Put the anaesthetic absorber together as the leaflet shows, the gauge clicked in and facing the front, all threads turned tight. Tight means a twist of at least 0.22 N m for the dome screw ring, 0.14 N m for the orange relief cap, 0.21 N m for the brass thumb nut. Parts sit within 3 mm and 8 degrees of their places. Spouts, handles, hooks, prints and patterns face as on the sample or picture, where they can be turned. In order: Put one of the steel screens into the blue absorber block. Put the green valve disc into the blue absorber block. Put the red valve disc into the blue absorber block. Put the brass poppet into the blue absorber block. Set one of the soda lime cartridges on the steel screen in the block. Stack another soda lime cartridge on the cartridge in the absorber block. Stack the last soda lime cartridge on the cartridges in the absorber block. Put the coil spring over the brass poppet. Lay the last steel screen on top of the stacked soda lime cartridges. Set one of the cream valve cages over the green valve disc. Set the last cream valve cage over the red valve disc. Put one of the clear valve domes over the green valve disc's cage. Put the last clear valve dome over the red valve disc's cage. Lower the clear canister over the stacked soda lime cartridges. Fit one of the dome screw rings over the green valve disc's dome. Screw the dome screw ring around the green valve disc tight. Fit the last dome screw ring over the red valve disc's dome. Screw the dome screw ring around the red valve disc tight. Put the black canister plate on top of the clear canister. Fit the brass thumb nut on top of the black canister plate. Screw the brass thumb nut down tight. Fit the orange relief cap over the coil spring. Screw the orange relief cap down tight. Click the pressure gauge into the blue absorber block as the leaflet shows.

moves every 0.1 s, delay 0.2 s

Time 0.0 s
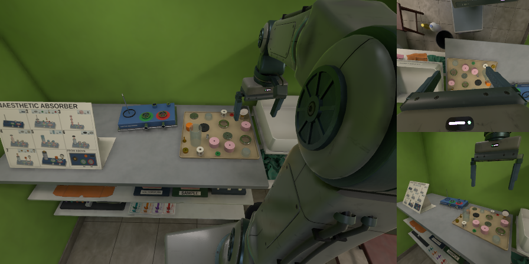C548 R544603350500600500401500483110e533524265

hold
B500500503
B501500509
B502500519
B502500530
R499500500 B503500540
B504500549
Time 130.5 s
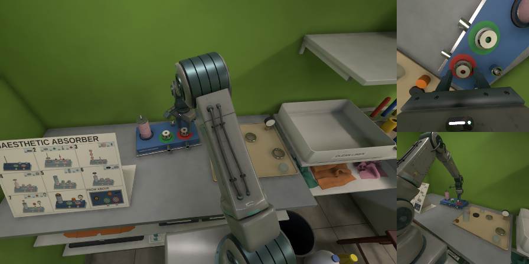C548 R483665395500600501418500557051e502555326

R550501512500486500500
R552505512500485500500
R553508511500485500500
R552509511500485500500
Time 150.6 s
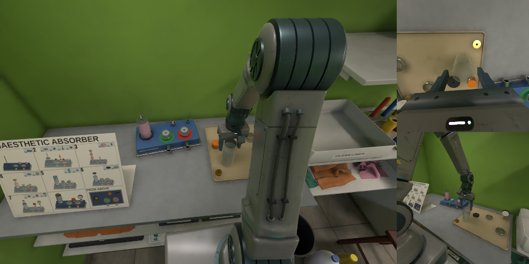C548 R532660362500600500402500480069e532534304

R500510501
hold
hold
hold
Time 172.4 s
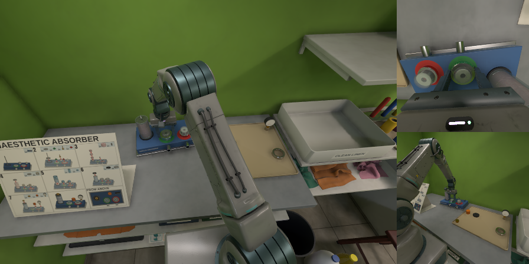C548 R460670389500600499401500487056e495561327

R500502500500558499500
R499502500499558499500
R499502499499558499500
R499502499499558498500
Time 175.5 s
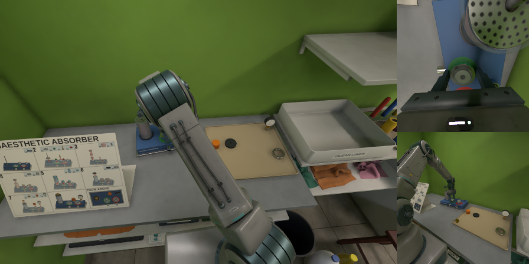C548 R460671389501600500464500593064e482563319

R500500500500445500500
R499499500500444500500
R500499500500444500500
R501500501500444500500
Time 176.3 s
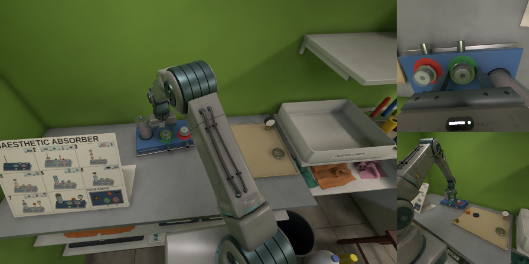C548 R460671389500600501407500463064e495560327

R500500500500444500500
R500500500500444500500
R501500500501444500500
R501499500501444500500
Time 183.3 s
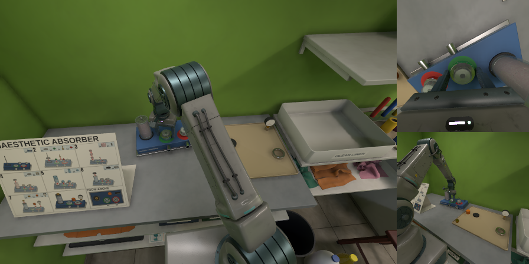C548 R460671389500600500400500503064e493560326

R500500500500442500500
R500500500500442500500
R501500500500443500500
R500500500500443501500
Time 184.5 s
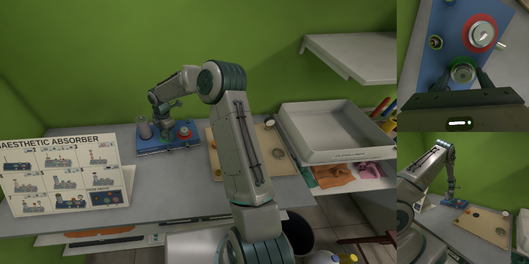C548 R460671389500600500575500434064e513565338

R501500500500471500500
hold
R500499500500498500500
hold
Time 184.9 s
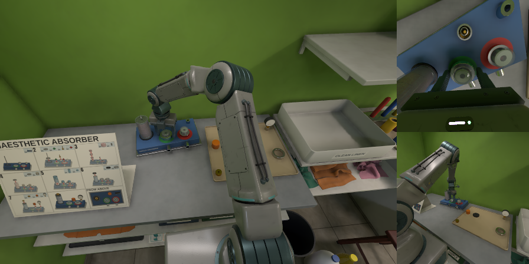C548 R460671389501600500600499490064e518567340

R500500500500500501460
R500500500500500501460
R500500500500500500460
hold
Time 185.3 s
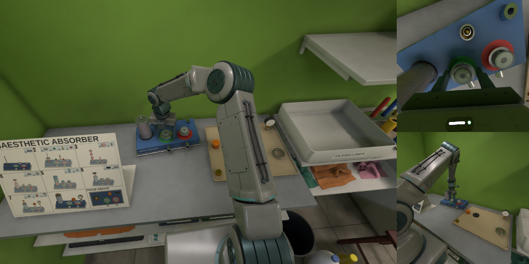C548 R460671389500600500600500493064e518567341

hold
hold
R501500500500501500490
R501500500500513500490
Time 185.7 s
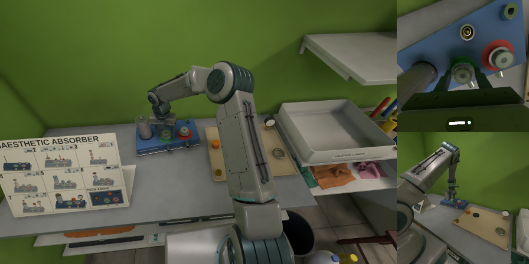C548 R460671389500600500600500493056e518567341

R500500500500529500490
R500500500500544500500
R500500500500553500500
R500500500500557500500
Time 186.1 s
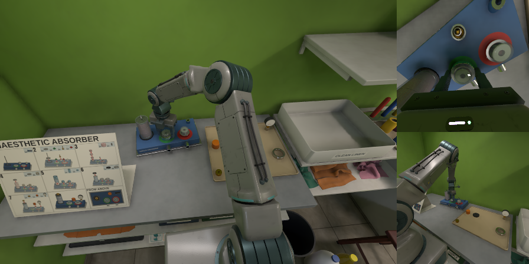C548 R460671389500600500594500467056e517566340

R500500500500558500500
R500500500500558500500
R500500500500558500500
R500500500500558500500
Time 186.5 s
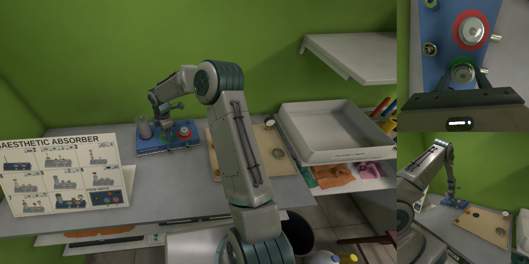C548 R460671389500600500542500409056e511563336

R500500500499558500500
R500500500499558500500
R500500500499558500500
R499500500499558500500
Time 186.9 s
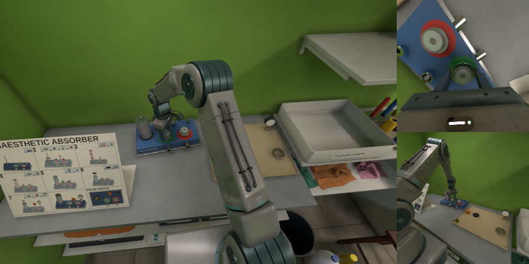C548 R460671389500600500462500407056e504561332

R499500500499558500500
R499500500499558500500
R500500500500558500500
R500500500500558500500
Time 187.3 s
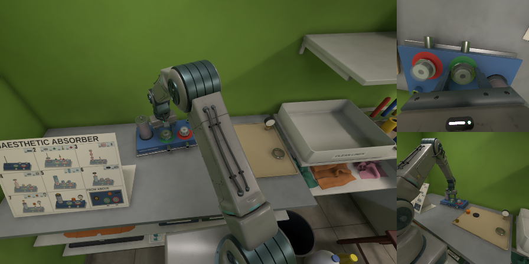C548 R460671389500600500406500465056e497560328

R500500501500558500500
R500501500500558500500
R500501500500558500500
R500501500500558500500
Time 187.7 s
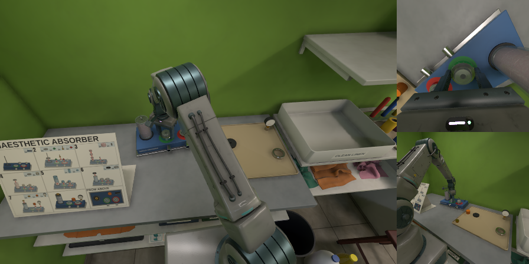C548 R460671389500600500410500544056e490561324

R500501500500558500500
R500501500499558500500
R500501500499557500500
R500501500499552500500
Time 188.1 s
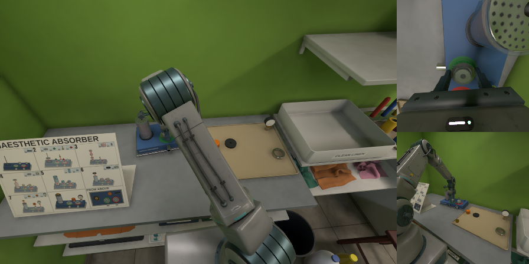C548 R460671389500600500471500596056e484562320

R500501500499545500500
R500501500499529500500
hold
R500501500499502500500
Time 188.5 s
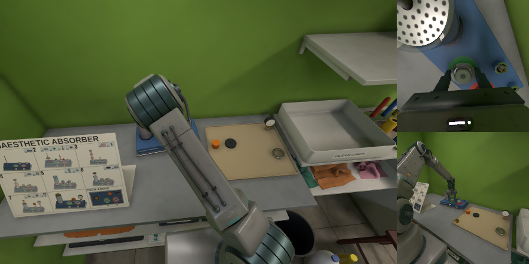C548 R460671389500600501539499592056e478564317

hold
R500501500499500500510
R500501500499500500508
hold
hold
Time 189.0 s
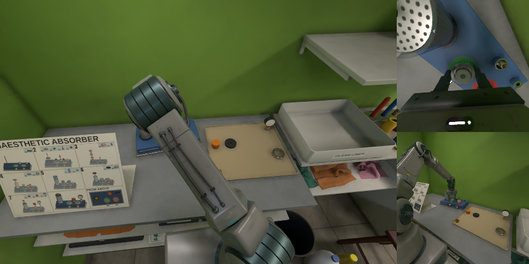C548 R460671389500600501544499590061e477565316

R500499500500499500500
R500499500500488500500
R500500500500473500500
R500500500500459500500
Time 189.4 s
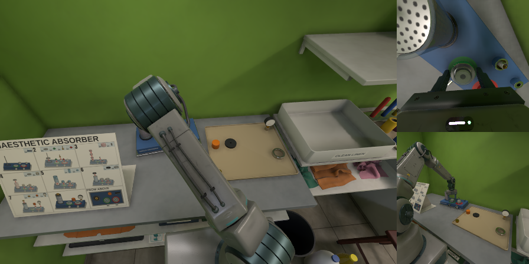C548 R460671389500600500543500590064e477565317

R501500500500451500500
R500499500501447501500
R501499500501446501500
R501499500500446500500
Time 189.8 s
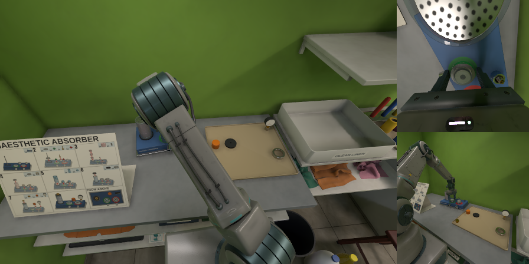C548 R460671389501600500494500600064e481563319

R500500500500446500500
R499500500500446500500
R500500500501446500500
R501500500501446500500
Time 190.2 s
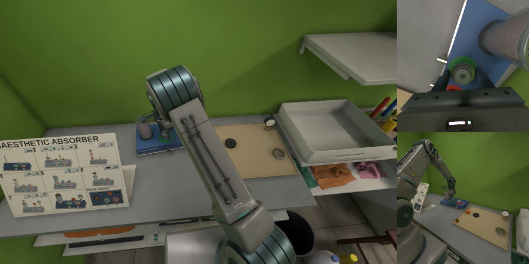C548 R460671389500600500426500568064e488561323

R501500500500446500500
R500499500500446500500
R500500500500446500500
R500500499500446500500
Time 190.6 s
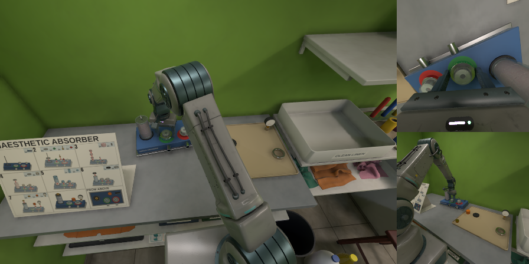C548 R460671389500600500400500498064e494561326

R501500500500446500500
R500500500500445500500
R500500500500445500500
R500500500500446500500
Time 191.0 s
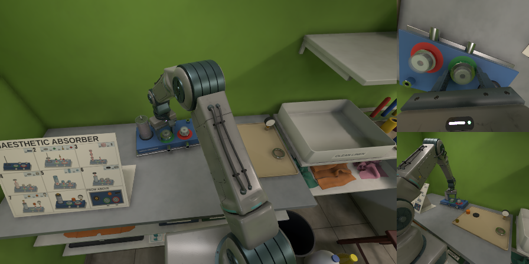C548 R460671389500600500430500429064e500561330

R501499500501446500500
R500500500501446500500
R500500500500446500500
R500500500500446500500
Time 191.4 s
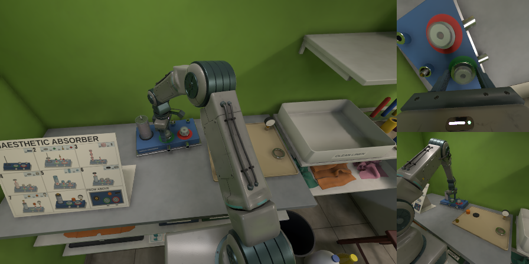C548 R460671389500600500499500400064e507562334

R501500500500446500500
R501500499500446500500
R500500500500446500500
R500500501500451500500
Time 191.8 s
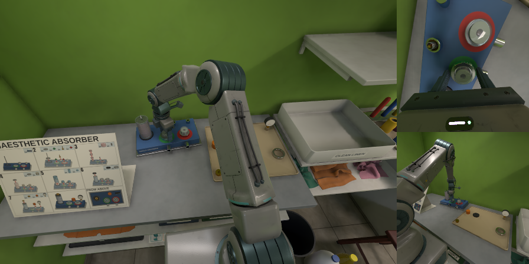C548 R460671389500600500569500427064e513564337

R500500500500458500500
R500500500500473500500
hold
hold
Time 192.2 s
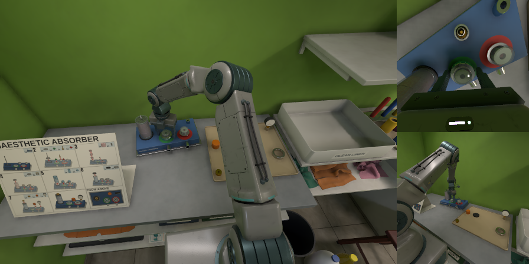C548 R460671389501600500599499488064e518567341

hold
R500500499500500500460
R500500499500500500460
R501500500500500500490
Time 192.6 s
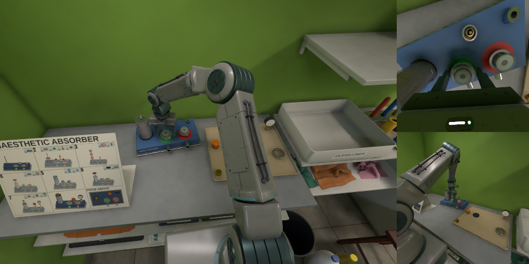C548 R460671389500600500600500498064e518568341

R501500500500500500490
R501500500500506500490
R500500499500520500500
R500500499500535500500
